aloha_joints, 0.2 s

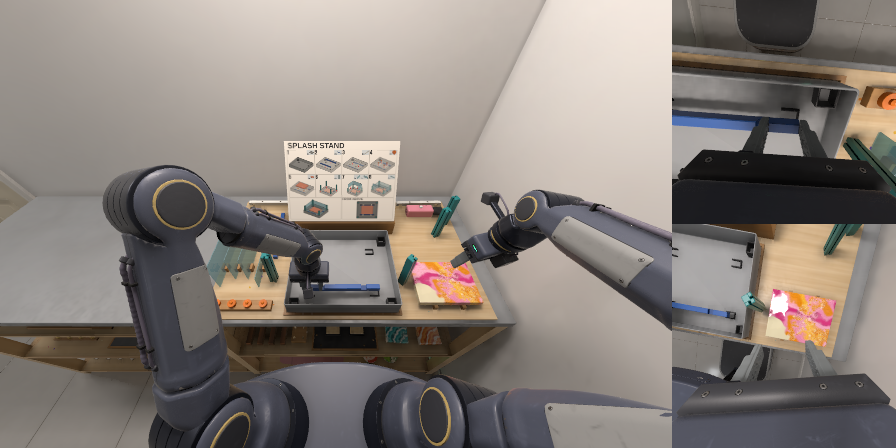R joints 10 -7 -4 114 -15 56 -25, 368 -331 261, 25 7 -97, 26 -96 0, 60. L joints -20 40 1 115 -36 36 -128, 395 76 67, 4 0 -100, 0 100 0, 43. Torso joints 578. Base. Head 0 47. Camera 52 -1 731, 68 0 -73, 0 -100 0
[-0.348, 0.695, 0.024, 2.007, -0.630, 0.633, -2.234, 0.39, 0.173, -0.119, -0.069, 1.984, -0.254, 0.973, -0.441, 0.55, 0.578, 0.000, 0.000, 0.000, 0.000, 0.820]

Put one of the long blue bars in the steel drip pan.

[-0.347, 0.715, 0.013, 2.012, -0.645, 0.604, -2.221, 0.30, 0.173, -0.119, -0.069, 1.984, -0.254, 0.973, -0.441, 0.55, 0.578, 0.000, 0.000, 0.000, -0.001, 0.819]
